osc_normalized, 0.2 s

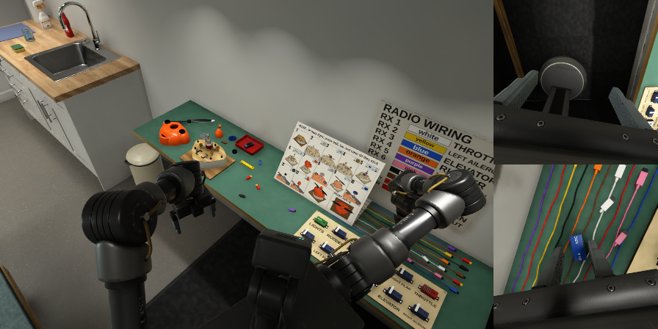R 138 -774 62, -25 -28 -93, -75 66 0, 38. L 484 -41 290, 0 0 -100, 0 -100 0, 110. Base. Camera -107 150 1113, 61 -39 -69, -54 -84 0

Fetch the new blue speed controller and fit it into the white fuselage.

[0.005, 0.003, -0.152, 0.000, 0.000, -0.014, 0.42, 0.000, 0.000, 0.000, 0.000, 0.000, 0.000, -1.00, 0.000, 0.000, 0.000]
